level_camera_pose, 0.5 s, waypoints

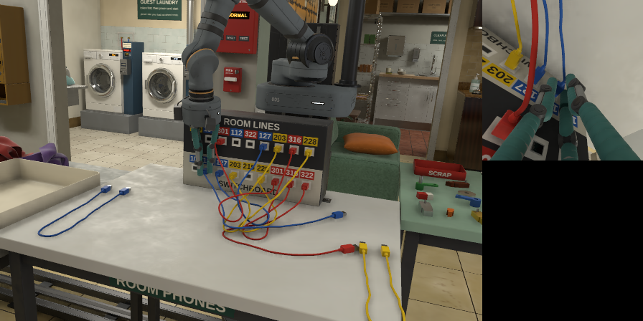R -88 329 1116, 4 99 16, -47 16 -87, 18. Base. Camera 396, 1 26 97, 100 -5 0
R478582529504599516453516413018 B500500500

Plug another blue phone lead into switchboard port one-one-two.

R478582530505598517453517413010
